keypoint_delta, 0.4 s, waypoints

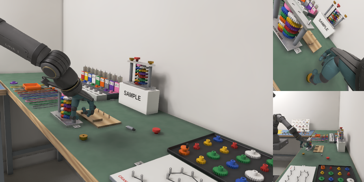R -160 271 742, 0 100 0, 66 0 75, 20, tips 14 16 90, 14 62 91, 5 36 62. Base. Camera 333, 1 22 98, 100 -7 0

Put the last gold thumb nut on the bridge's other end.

R512531471505501491499501507t499499500i500500500m500500500 B500500500
